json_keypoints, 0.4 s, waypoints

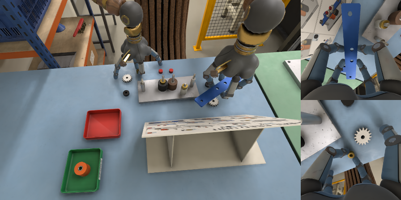R 435 -264 20, 0 0 -100, -99 -13 0, 23, tips 0 -21 179, 116 0 176, 0 22 179, -115 0 177. L 678 29 110, 0 0 -100, -38 -92 0, 55, tips 0 38 179, 37 -1 178, 1 -37 179, -37 1 178. Base. Camera 991 -313 630, -52 9 -85, 22 97 -3
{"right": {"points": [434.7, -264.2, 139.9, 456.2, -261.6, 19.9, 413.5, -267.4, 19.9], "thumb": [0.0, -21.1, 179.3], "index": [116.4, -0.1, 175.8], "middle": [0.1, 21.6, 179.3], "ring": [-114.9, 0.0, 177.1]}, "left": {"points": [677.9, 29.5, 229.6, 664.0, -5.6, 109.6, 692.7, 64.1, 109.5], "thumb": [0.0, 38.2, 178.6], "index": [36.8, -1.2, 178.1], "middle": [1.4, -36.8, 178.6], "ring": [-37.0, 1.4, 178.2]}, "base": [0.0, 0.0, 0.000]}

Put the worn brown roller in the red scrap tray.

{"right": {"points": [438.5, -260.6, 182.2, 470.2, -256.6, 62.2, 407.0, -265.2, 62.2], "thumb": [0.0, -33.9, 179.3], "index": [135.4, -0.1, 165.8], "middle": [0.1, 34.0, 179.2], "ring": [-137.5, 0.0, 163.9]}, "left": {"points": [677.7, 29.7, 230.5, 666.8, 1.5, 110.5, 689.7, 57.1, 110.5], "thumb": [1.0, 28.2, 174.6], "index": [24.1, 7.8, 173.1], "middle": [-7.1, -23.8, 173.5], "ring": [-25.8, -7.5, 173.9]}, "base": [0.0, 0.1, 0.000]}
